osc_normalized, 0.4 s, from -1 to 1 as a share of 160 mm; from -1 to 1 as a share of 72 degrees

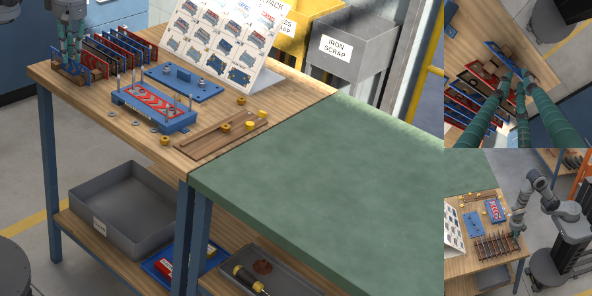R 439 -31 926, -1 0 -100, -100 -1 1, 27. Base. Camera -554 -1477 1812, 64 52 -57, 68 -73 10

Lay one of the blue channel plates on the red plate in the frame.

[-0.006, -0.001, -0.022, 0.000, 0.000, 0.000, 0.58, 0.000, 0.000, 0.000]
